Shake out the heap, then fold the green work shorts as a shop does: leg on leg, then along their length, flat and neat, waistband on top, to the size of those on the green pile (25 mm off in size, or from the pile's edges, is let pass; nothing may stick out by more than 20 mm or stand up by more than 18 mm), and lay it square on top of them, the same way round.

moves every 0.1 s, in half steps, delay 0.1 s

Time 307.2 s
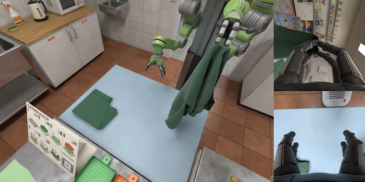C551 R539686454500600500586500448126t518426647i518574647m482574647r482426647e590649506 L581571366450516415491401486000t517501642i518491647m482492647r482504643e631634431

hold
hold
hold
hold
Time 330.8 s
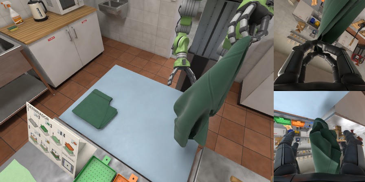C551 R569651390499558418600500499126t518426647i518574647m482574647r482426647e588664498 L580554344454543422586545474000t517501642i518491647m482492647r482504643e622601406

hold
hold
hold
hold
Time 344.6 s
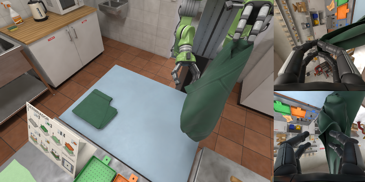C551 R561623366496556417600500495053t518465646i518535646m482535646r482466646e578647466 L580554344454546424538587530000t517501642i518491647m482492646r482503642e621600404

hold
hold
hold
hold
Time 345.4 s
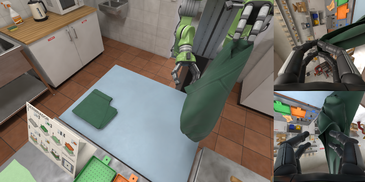C551 R561623366496556417600500495053t518465646i518535646m482535646r482466646e578647465 L580554344455546424538587530000t517501642i518491647m482492646r482503642e621600404

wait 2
R502506492
R501512483
R502516480
R502516480
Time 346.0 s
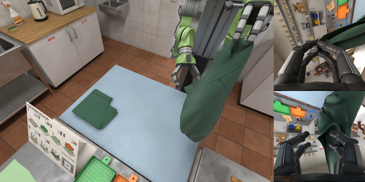C551 R561626363496556417600500495053t518465646i518535646m482535646r482466646e579647465 L580554344455546424538587530000t517501642i518491647m482492646r482503642e621600404

R502514480
R502514480
R502516480
R501514483
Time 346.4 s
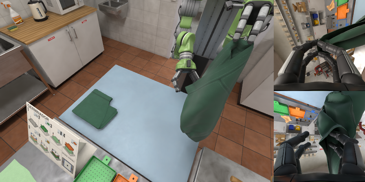C551 R561629357496556417600500495053t518465646i518535646m482535646r482466646e579647463 L580554344455546424538587530000t517501642i518491647m482492646r482503642e621600404

R502508492
R502500499
hold
Lr500469479
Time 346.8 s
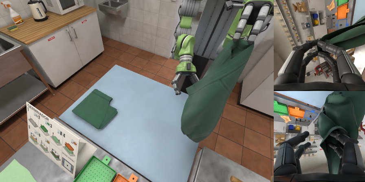C551 R561630356496556417600500495053t518465646i518535646m482535646r482466646e579647463 L580554344455546423538588529000t517501642i518491647m482492646r482503642e620600404

hold
Rt500505500i500495500m500495500r500505500
hold
Ri500495500m500495500
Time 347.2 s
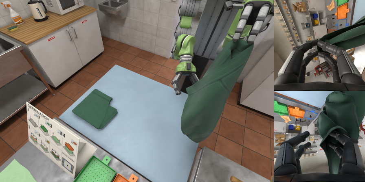C551 R561630356496556417600500495046t518469646i518531646m482531646r482469646e579647463 L580554344455546424538587530000t517501642i518491647m482492646r482503642e620600404

R502498503t500504500i500495500m500495500r500505500
Rt500504500i500495500m500495500r500505500
Rt500504500i500495500m500495500
Rt500504500i500495500m500495500r500504500
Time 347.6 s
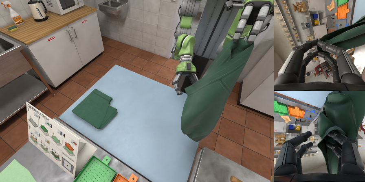C551 R561630356496556417600500495037t518473646i518527646m482527646r482474646e579647463 L580554344454546424538587530000t517501642i518491647m482492646r482503642e621600404

Rt500504500i500495500m500495500r500504500
Rt500504500i500495500m500495500r500504500
Rt500504500i500495500m500495500r500504500
Rt500504500i500495500m500495500r500504500
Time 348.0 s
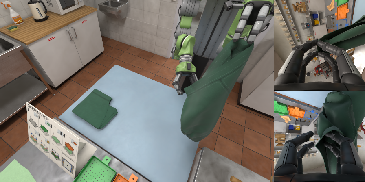C551 R561630356496556417600500495027t518478646i518521646m482521646r482478646e579647463 L580554344455546424538587530000t517501642i518491647m482492646r482503642e621600404

Rt500504500i500495500m500495500r500504500
Rt500504500i500495500m500495500r500504500
Rt500504500i500495500m500495500r500504500
Rt500504500i500495500m500495500r500504500
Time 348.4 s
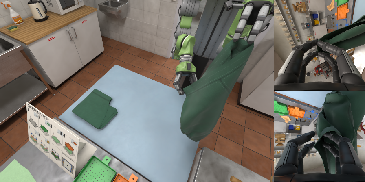C551 R561630356496556417600500495016t518483646i518516647m482515647r482483646e579647463 L580554344454546424538587530000t517501642i518491647m482492646r482503642e621600404

Rt500504500i500495500m500495500r500504500
Rt500504500i500495500m500495500r500504500
Rt500504500i500495500m500495500r500504500
Rt500504500i500495500m500495500r500504500
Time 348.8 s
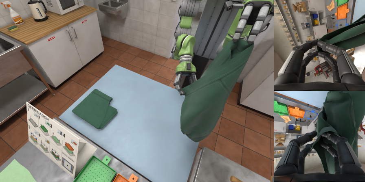C551 R561630356496556417600500495006t518488646i518510647m482510647r482487646e579647463 L580554344454546424538587530000t517501642i518491647m482492646r482503642e621600404

Rt500504500i500495500m500495500r500504500
Rt500504500i500495500m500495500r500504500
Rt500504500i500494500m500495500r500505500
Rt500505500i500493499m500494499r500505500
Rt500506500m500494499r500506500
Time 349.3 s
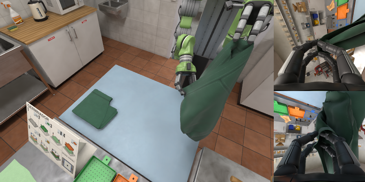C551 R561630356496556417600500495001t518491647i518507648m482506648r482490647e579647463 L580554344454546424538587530000t517501642i518491647m482492646r482503642e621600404

Rt500502499i500496498r500508499
Rt500504498i500494498m500495498r500504498
Rt500515493i500478490m500479490r500519491
Rt500526486i500465478m500465477r500534479
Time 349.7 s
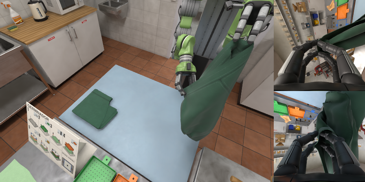C551 R561630356496556417600500495000t518491648i518507649m482506649r482491648e579647463 L580554344454546424538587530000t517501642i518491647m482492646r482503642e621600404

Rt500534478i500455465m500455465r500544467
Rm500456465
hold
hold
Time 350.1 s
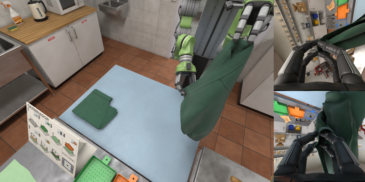C551 R561630356496556417600500495000t518492648i518507648m482505648r482491648e579647463 L580554344454546424538587530000t517501642i518491647m482492646r482503642e621600404

hold
hold
hold
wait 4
R492494510500502500500 L502500503493506488500
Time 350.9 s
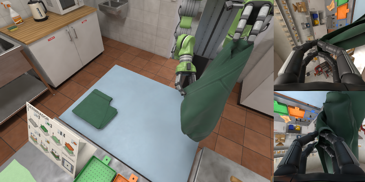C551 R561630356496556417600500495000t518492648i518507648m482505648r482491648e579647463 L580554344455546424539587529000t517501642i518491647m482492646r482503642e621600404

R482488516500504500500 L502504503487512478500
R475486517500506500500 L500506504484516474500
R475484517 L499504505483516473500
R476484519500504500500 L500506504483516473500r500469478
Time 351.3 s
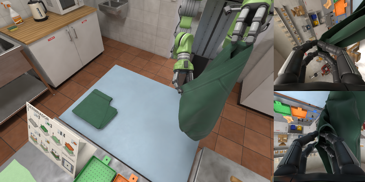C551 R556627359494556418600500492000t518492648i518507648m482505648r482491648e577647463 L579556344455546424559580514000t517501642i518491647m482492647r482503643e621601405

R476486519498506501500 L499506503483516473500
R475486517 L499506503484516474500
R476486515500504500500 L499506503484516474500
R477486516500506500500 L501506502484516474500
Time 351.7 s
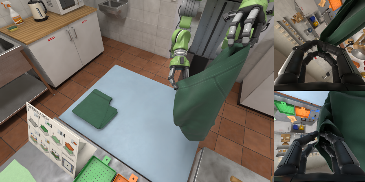C551 R551625362491556417599500489000t518492648i518507648m482505648r482491648e575646464 L579558344455546424572569499000t517501642i518491647m482492647r482503642e621603406

R477486516501506502500 L501506502484516474500
R478486518501504502500 L501506502484516474500t501480487
R477486516500504500500 L501506502484516474500
R475486517500506500500 L501506502483514473500
